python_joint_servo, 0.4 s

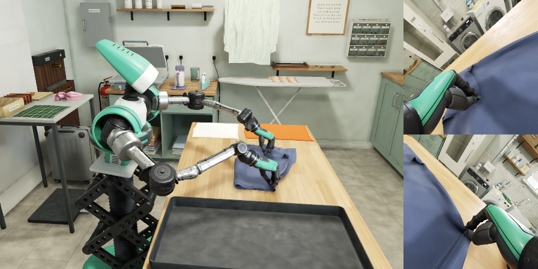R joints 67 39 -56 87 36 -57 36, 688 -170 178, 26 2 -97, 96 14 26, 0, tips 16 38 125, 22 50 126, 8 49 126, -12 47 121, -28 49 109. L joints 93 33 -89 76 55 -56 49, 696 137 174, 9 0 -100, -99 6 -9, 0, tips 15 -37 125, 22 -49 125, 7 -45 125, -12 -47 122, -27 -49 109. Torso joints 219. Base. Camera 506 -1431 879, -8 93 -37, 100 9 0
right.servo_j([1.176, 0.678, -0.971, 1.523, 0.627, -0.997, 0.635])
right.gripper.move(0.000)
right.move_thumb(0.016, 0.038, 0.125)
right.move_index(0.022, 0.050, 0.126)
right.move_middle(0.008, 0.049, 0.126)
right.move_ring(-0.012, 0.047, 0.121)
right.move_little(-0.028, 0.049, 0.109)
left.servo_j([1.626, 0.584, -1.545, 1.323, 0.959, -0.978, 0.857])
left.gripper.move(0.000)
left.move_thumb(0.015, -0.037, 0.125)
left.move_index(0.022, -0.049, 0.125)
left.move_middle(0.007, -0.045, 0.125)
left.move_ring(-0.012, -0.047, 0.122)
left.move_little(-0.027, -0.049, 0.109)
torso.move(0.219)
base.move(0.000, 0.000, 0.000)

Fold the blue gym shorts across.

right.servo_j([1.176, 0.678, -0.971, 1.522, 0.627, -0.996, 0.634])
right.move_thumb(0.019, 0.073, 0.107)
right.move_index(0.018, 0.029, 0.116)
right.move_middle(0.005, 0.038, 0.120)
left.servo_j([1.662, 0.583, -1.512, 1.294, 0.925, -0.975, 0.856])
left.move_thumb(0.020, -0.073, 0.108)
left.move_index(0.019, -0.031, 0.117)
left.move_middle(0.005, -0.038, 0.121)
